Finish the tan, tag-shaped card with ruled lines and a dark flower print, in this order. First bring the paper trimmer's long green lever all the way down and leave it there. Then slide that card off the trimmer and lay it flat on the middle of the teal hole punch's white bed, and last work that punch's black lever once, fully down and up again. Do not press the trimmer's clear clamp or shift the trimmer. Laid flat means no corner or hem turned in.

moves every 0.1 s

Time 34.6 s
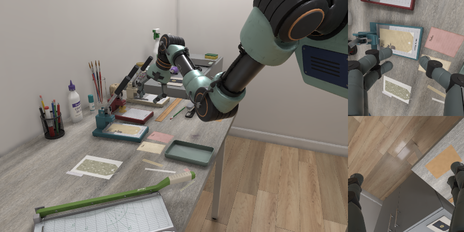C525 R601577561500600500408500461126t500425646i512574647m488574647e631545492 L474597505459589521588545483040t500529646i512472647m488472647e528572423

L483443499501495515500
L472454503498498515500
L468467507496501512500
L473485507494503506500
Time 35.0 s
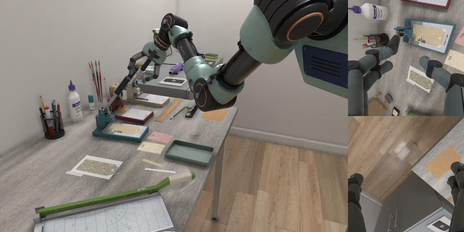C525 R601577561500600500408500461126t500425646i512574647m488574647e631545492 L464577506441579518577561484040t500529646i512472647m488472647e527567430

L482496505495503502500
hold
R501499498
hold
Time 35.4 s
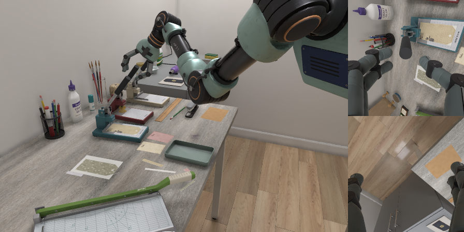C525 R601577561500600500408500461126t500425646i512574647m488574647e631545492 L459577508440579516576562480040t500529646i512472647m488472647e523564432

hold
L496504500t500494500i500506500m500506500
L492509502
L490513502t500494500m500506500
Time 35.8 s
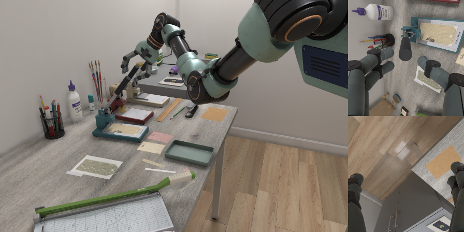C525 R601577561500600500408500461126t500425646i512574647m488574647e631545492 L457579508440579516576562480032t500525646i512476647m488476647e523564431

L489514502t500498499m500502499
L489514501t500495499i500504499m500505499
L490513502t500498499i500502499m500502499
L491512502t500495499i500504499m500504499
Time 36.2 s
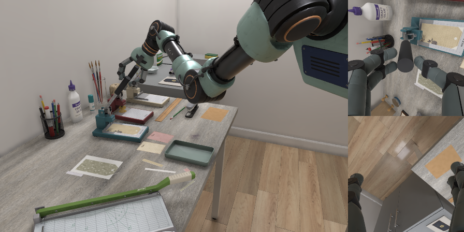C525 R601577561500600500408500461126t500425646i512574647m488574647e631545492 L452585510440579516576562480024t500520645i512479646m488480646e520563431

L493509501t500501500i500499500m500499500
L496505500t500501501i500500501m500500501
Lm500499501
hold
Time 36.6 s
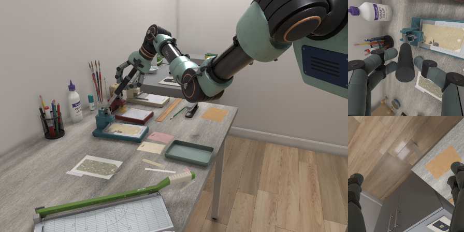C525 R601577561500600500408500461126t500425646i512574647m488574647e631545492 L450588510440579516576562480024t500521645i512480647m488480647e519562431

hold
Lt500496500i500505500m500505500
Lt500495500i500506500
Lt500495500i500506500m500506500
Lt500500499i500506500m500506500
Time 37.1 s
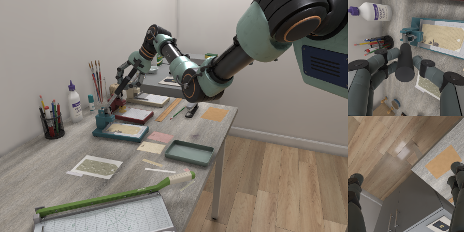C525 R601577561500600500408500461126t500425646i512574647m488574647e631545492 L450588510440578516576562480017t500518646i512485647m488485647e519562431

Lt500498499i500502499m500501499
Lt500490496i500507497m500506497
Lt500481493i500512495m500511495
Lt500477490i500516493m500516493
L502499498501500501500
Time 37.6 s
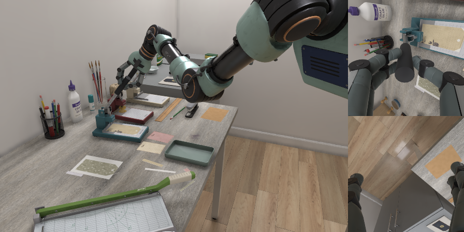C525 R601577561500600500408500461126t500425646i512574647m488574647e631545492 L450588510440579516576562480013t500516645i512486647m488486646e519562431

L507505497502500506500i500516493
L514511495503500512500
L520519493504500517500i500517493
L521523493505500519500
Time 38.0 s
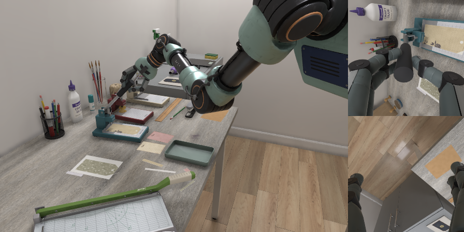C525 R601577561500600500408500461126t500425646i512574647m488574647e631545492 L455592509429568519566573482013t500515645i512486647m488486646e528570426

L521526493506500520500
L519528493506500521500
L517530494505500521500
L515529494505499520500
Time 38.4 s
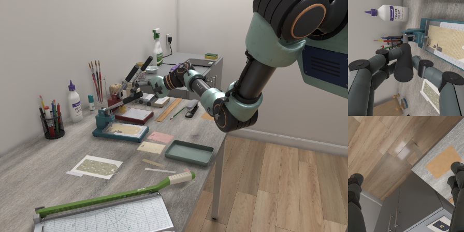C525 R601577561500600500408500461126t500425646i512574647m488574647e631545492 L462603507413543524542590489013t500515645i512486647m488486646e542578419

L512528495505500518500
L509525496505500516500
L507520497504500513500
L505515497503500509500
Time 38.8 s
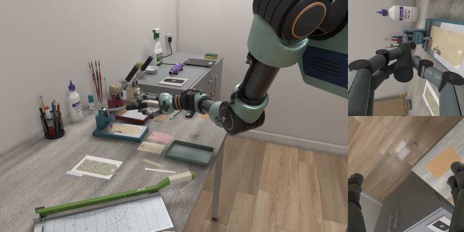C525 R601577561500600500408500461126t500425646i512574647m488574647e631545492 L465613506405520525519598495013t500515645i512486647m488485646e545579418

L504507498501501505500
Lt500482492i500519492m500518493
L503504498
hold
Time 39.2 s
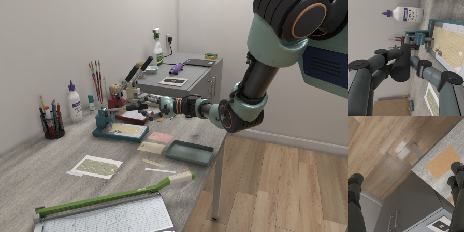C525 R601577561500600500408500461126t500425646i512574647m488574647e631545492 L465614506405515526514599496013t500513645i512484647m488484647e544578419

L503503498500500498500t500484492i500520491m500520492
L501497498499499495500
L499489498497499490500
L495479499496500485500
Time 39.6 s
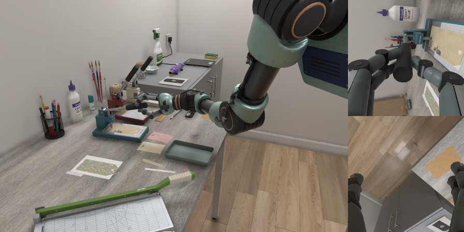C525 R601577561500600500408500461126t500425646i512574647m488574647e631545492 L465611506406524525524597494013t500515645i512485647m488485647e545579418

L492471500495500482500
L488467501494500480500t500481491i500518492m500517493
L486468503494500479500
L482467504494500478500
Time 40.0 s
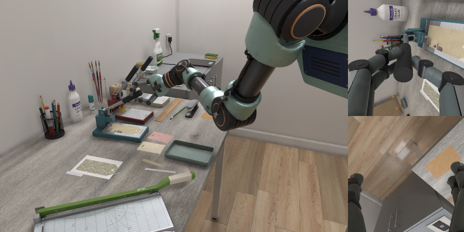C525 R601577561500600500408500461126t500425646i512574647m488574647e631545492 L460599508418552522550585487013t500515645i512486646m488485646e539577420

L482471504494500478500
L483476504495500481500
L484480503496500485500
L487484502497500487500
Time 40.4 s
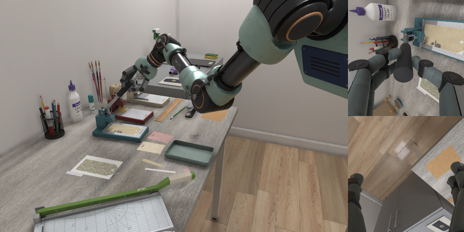C525 R601577561500600500408500461126t500425646i512574647m488574647e631545492 L453591509433572518570569481013t500515645i512486646m488486646e526568427

L489487502497500489500
L493491500
L498496499500500498500
hold
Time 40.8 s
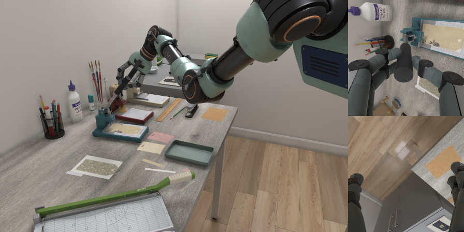C525 R601577561500600500408500461126t500425646i512574647m488574647e631545492 L450588510439578517575563480013t500515645i512486646m488486646e520563431

hold
L502497498t500485494i500513495m500513495
Lt500495498i500505498m500504498
L503496498t500501500i500499500m500499500
L505493498t500502500i500498500m500498500
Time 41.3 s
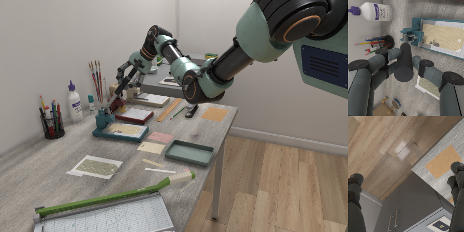C525 R601577561500600500408500461126t500425646i512574647m488574647e631546492 L451588510439578517575563480015t500517645i512485647m488484647e520563430

L510487496t500503500i500497500m500497500
L514482495t500503500i500496500m500496500
L517479495t500512500i500487500m500488500
L517477495t500519500i500479499m500481500
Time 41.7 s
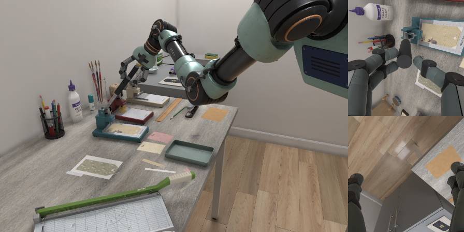C525 R601577561500600500408500461126t500425646i512574647m488574647e631546492 L455582509439578517575563480026t500522646i512479647m488479647e522564431

L517477495t500520500i500479500m500480500
L517478494i500486500
L516480494i500494500
L513484495
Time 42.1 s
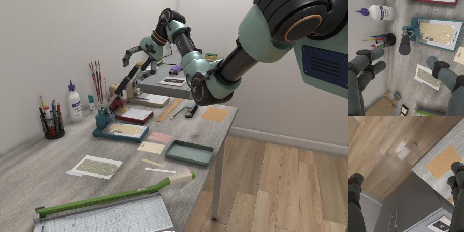C525 R601577561500600500408500461126t500425646i512574647m488574647e631545492 L462573507439578517575563480064t500541646i512460647m488461647e526565432

L507490497
Lm500499500
hold
hold
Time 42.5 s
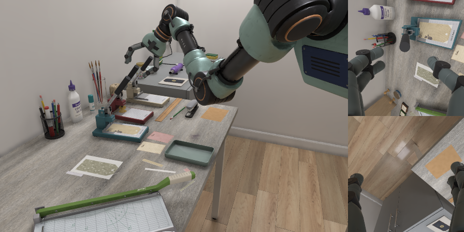C525 R601577561500600500408500461126t500425646i512574647m488574647e631545492 L464571506439578517575563480065t500541646i512459647m488460647e527565433

hold
L501498499
hold
hold
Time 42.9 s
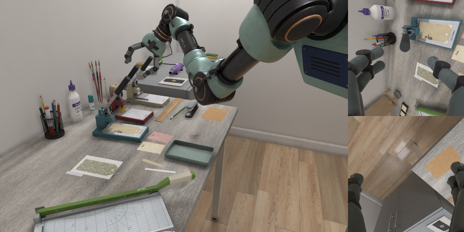C525 R601577561500600500408500461126t500425646i512574647m488574647e631545492 L464571506439578517575563480065t500541646i512459647m488460647e527565433

hold
hold
hold
hold
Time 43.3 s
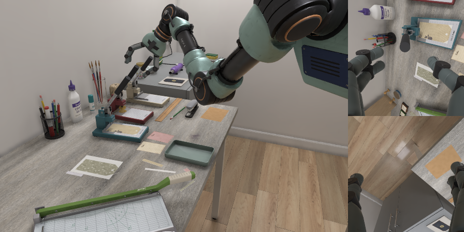C525 R601577561500600500408500461126t500425646i512574647m488574647e631545492 L464571506439578517575563480065t500541646i512459647m488460647e527565433

hold
hold
hold
hold
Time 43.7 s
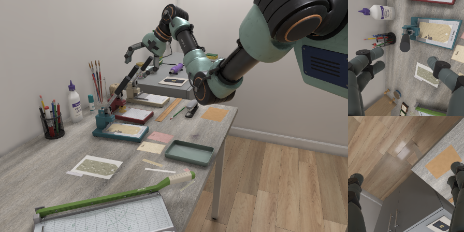C525 R601577561500600500408500461126t500425646i512574647m488574647e631545492 L464571506439578517575563480065t500541646i512459647m488460647e527565433

done
